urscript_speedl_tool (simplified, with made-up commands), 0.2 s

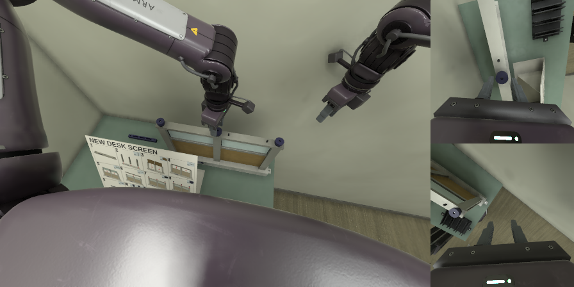R 351 415 326, 0 100 0, 87 0 50, 38. L 5 468 314, -1 100 0, -46 0 -89, 38. Base. Camera 772, 0 88 48, 100 0 0

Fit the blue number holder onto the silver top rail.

right: speedl(in_tool([0.000, 0.000, 0.000, 0.00, 0.00, 0.00]), a=5)
right: rq_move(167)
left: speedl(in_tool([-0.107, 0.012, -0.138, -0.01, 0.00, -0.77]), a=5)
left: rq_move(181)
set_base([0.000, 0.000, 0.00])
